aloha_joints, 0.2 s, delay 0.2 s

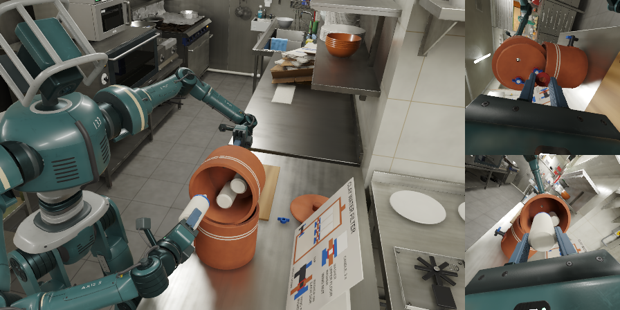R joints 56 30 -54 87 -45 63 -125, 457 21 305, -25 96 -10, 56 23 80, 48. L joints 32 95 -68 75 1 92 144, 326 464 223, 25 -95 -20, -3 20 -98, 27. Torso joints 486. Base. Camera 887 -552 919, -42 75 -51, 86 51 4
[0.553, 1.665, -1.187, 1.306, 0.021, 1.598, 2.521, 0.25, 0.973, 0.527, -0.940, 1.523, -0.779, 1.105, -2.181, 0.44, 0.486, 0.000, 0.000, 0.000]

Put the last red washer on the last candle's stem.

[0.568, 1.595, -1.170, 1.376, 0.224, 1.622, 2.567, 0.01, 0.971, 0.527, -0.939, 1.525, -0.776, 1.104, -2.181, 0.35, 0.486, 0.000, 0.000, 0.000]
